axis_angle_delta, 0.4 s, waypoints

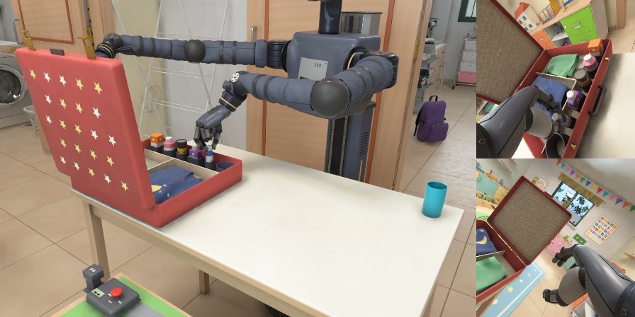R 755 -375 262, 38 31 -87, 68 55 49, 57, tips 15 11 125, 23 82 125, 7 83 125, -10 41 66, -21 39 59. L 515 -44 101, 0 0 -100, -95 31 0, 9, tips 15 -34 124, 24 -57 125, 6 -60 125, -10 -43 56, -22 -41 51. Base. Camera 1120 927 533, -55 -74 -38, -80 60 0

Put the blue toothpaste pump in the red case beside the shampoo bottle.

right position: 0.0 0.0 0.0; rotation: -0.49 0.00 0.87 0.4; gripper: 5.7; thumb: 0.0 0.0 0.0; index: 0.0 0.0 0.0; ring: 0.0 0.0 0.0; little: 0.0 0.0 0.0
left position: 0.0 0.0 -1.0; gripper: 0.0; thumb: 0.1 -1.1 -0.4; index: -0.1 0.5 -0.1; middle: 0.0 0.7 -0.2; ring: 0.0 0.0 0.0; little: 0.0 0.0 0.0
base: 0.0 0.0 0.0
